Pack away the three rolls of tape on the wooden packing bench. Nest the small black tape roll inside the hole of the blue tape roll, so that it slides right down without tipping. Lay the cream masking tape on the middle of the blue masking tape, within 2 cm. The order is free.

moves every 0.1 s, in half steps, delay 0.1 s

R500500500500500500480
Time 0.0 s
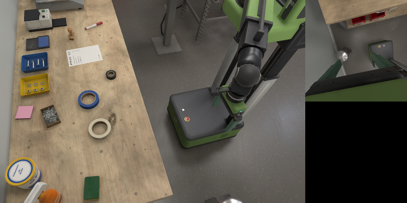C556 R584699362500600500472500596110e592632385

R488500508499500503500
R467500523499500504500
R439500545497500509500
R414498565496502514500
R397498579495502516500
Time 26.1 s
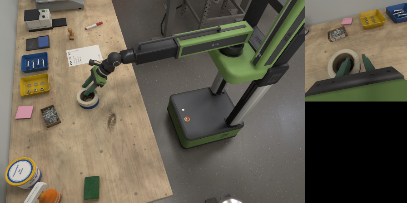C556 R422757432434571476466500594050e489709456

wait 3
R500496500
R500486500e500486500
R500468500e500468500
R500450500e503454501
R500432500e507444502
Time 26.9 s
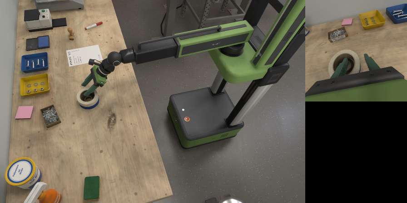C556 R422756432434571476466500594059e489708456

R500428500e507440502
R500428500e507440502
R500430500e504440501
R500432500e502440499
R500440500e497440499
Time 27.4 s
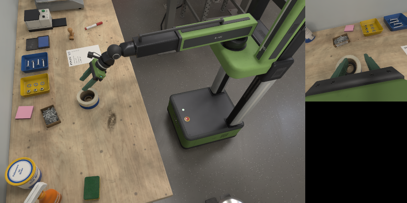C556 R422743432433570476466500594059e490696456

R500456500e492450496
hold
hold
hold
hold
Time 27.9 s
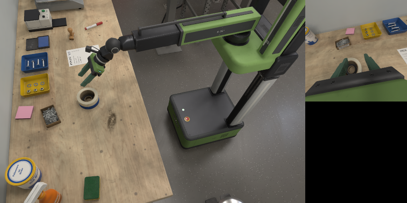C556 R422735432434571476466500594059e489687456

hold
hold
hold
hold
hold
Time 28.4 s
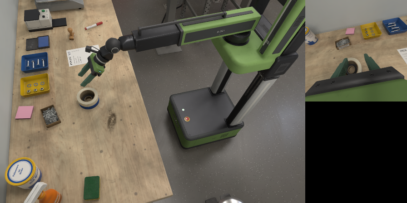C556 R422735432434571476466500594059e489687456

hold
hold
hold
hold
hold
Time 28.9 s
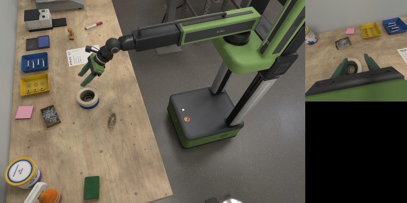C556 R422735432434571476466500594059e489687456

done
